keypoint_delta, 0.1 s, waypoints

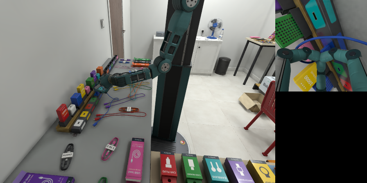R -276 518 844, -72 68 13, 28 45 -85, 0, tips 0 -10 137, 5 3 135, -9 5 136. Base. Camera 580, 1 53 85, 100 -1 0

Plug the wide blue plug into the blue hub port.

R500502501500497507505504493t500512489i488493486m515491485 B500500500
